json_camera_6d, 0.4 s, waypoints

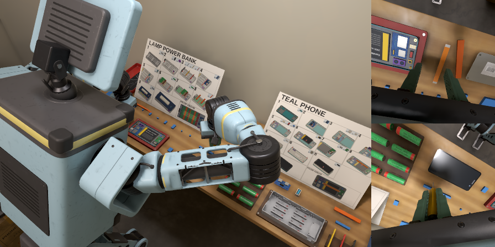R 111 84 1180, 1 66 75, -100 7 -5, 13. L -270 -37 1416, 1 67 74, -84 -40 38, 45. Base. Camera 1075, -1 -67 -75
{"right": {"position": [0.111, 0.084, 1.180], "rotation": [0.083, 0.748, -0.658, -0.997, 0.069, -0.046], "gripper": 0.013}, "left": {"position": [-0.270, -0.037, 1.416], "rotation": [-0.548, 0.626, -0.555, -0.836, -0.400, 0.375], "gripper": 0.045}, "base": [0.000, 0.000, 0.000]}

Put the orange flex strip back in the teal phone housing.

{"right": {"position": [0.111, 0.084, 1.180], "rotation": [0.083, 0.748, -0.659, -0.997, 0.069, -0.046], "gripper": 0.000}, "left": {"position": [-0.283, -0.036, 1.434], "rotation": [-0.577, 0.612, -0.541, -0.817, -0.421, 0.394], "gripper": 0.045}, "base": [0.000, 0.000, 0.000]}
